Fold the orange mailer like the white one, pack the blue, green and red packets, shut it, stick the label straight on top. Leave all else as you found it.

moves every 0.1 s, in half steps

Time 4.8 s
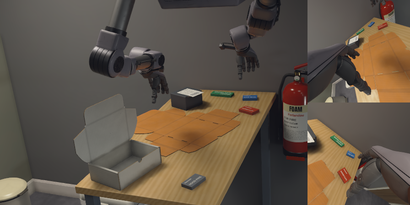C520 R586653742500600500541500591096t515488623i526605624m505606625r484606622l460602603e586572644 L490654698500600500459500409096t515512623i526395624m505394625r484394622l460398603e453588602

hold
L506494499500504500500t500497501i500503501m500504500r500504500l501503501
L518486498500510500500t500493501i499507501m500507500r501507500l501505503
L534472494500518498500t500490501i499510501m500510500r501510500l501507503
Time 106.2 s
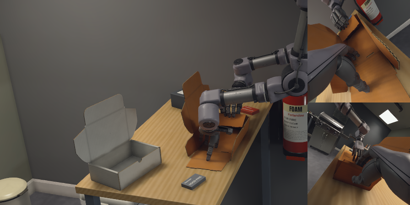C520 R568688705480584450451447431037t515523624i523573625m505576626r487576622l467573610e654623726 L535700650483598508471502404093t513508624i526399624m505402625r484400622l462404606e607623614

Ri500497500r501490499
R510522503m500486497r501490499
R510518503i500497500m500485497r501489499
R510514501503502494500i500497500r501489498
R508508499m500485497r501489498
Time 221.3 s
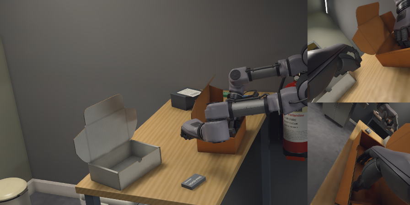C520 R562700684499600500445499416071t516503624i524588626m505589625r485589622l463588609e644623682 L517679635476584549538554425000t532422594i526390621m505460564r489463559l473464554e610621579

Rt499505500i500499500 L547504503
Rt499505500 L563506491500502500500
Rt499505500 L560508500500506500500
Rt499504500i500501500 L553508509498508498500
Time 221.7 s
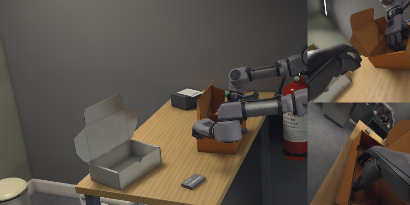C520 R562700684499600499445499416071t516502624i524587625m505588625r485589622l463588609e644623682 L529680633476584549537554425000t532422594i526391622m505460564r489463559l473464554e620623578

Ri500501500 L542508514496508498500
L523506510
Rt499503501m500500501 Li500499499
hold
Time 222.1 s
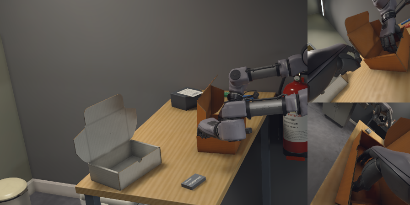C520 R562700684499600500445499416071t516503624i524588625m505589625r485589622l463588609e644623682 L532681635478585548535553423000t532422594i526390621m505460564r489463559l473464554e624624579

R514528499
Li500499500
R514528499 L506502501i500500501
L511502511496506498500
Rt499503500 L516500520494512497500i500499500
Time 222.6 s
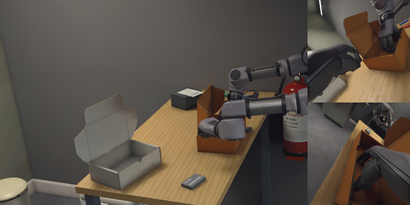C520 R562700684499600500445499416071t516502624i524588625m505588625r485589622l463588609e644623682 L534681636480586548533552421000t532422594i526391622m505460564r489463559l473464554e624624580

L516496537492512497500
L515494549490512497500
L508494557494508497500
L496496555i500497499
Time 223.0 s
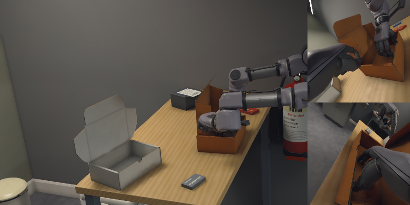C520 R562700684499600499445499416071t516502624i524588625m505589625r485589622l463588609e644623682 L535679646485588545529547417000t532422594i526391622m505460564r489463559l473464554e623623589

L483500552i500497498
L475502547
L471504535
L476506521
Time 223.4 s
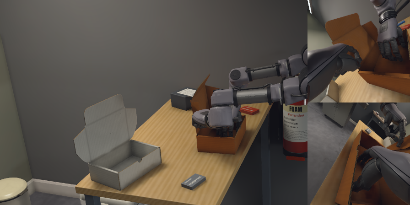C520 R562700684499600499445499416071t516503624i524588625m505589625r485589622l463588609e644623682 L530680655485588545529547417000t532422594i526391621m505460564r489463559l473464554e616621596

L487504507
hold
hold
L519502492
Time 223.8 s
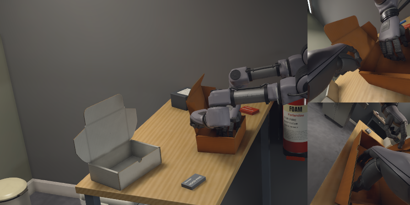C520 R562700684499600499445499416071t516502624i524588625m505589625r485589622l463588609e644623682 L529680656485588545529548417000t532422594i526390621m505460564r489463559l473464554e614620597

L541502484i500498500
L571500468
L588496455i500499500
L594492442
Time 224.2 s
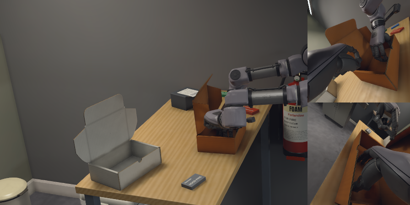C520 R562700684499600499445499416071t516503624i524588625m505589625r485589622l463588609e644623682 L544679648484588545529547417000t532422594i527388621m505460564r489463559l473464554e629624593

L588486437i500501500
L567488449
L547492465
L524496481
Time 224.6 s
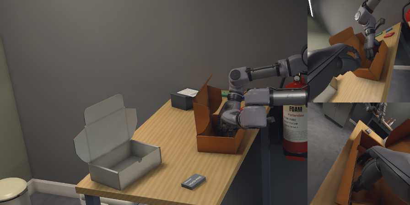C520 R562700684499600499445499416071t516503624i524588625m505589625r485589622l463588609e644623682 L557676639484588545529547417000t532422594i527389621m505460564r489463559l473464554e645624585

hold
hold
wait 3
L506502497
hold
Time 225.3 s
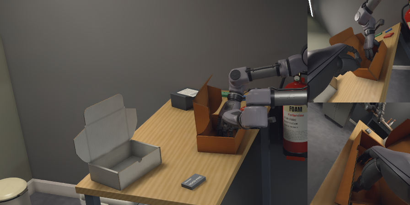C520 R562700684499600499445499416071t516503624i524588625m505589625r485589622l463588609e644623682 L557677639485588545529547417000t532422594i527389621m505460564r489463559l473464554e645624584

L506500495
hold
hold
L502502500
R514520499 L502492496502498498500
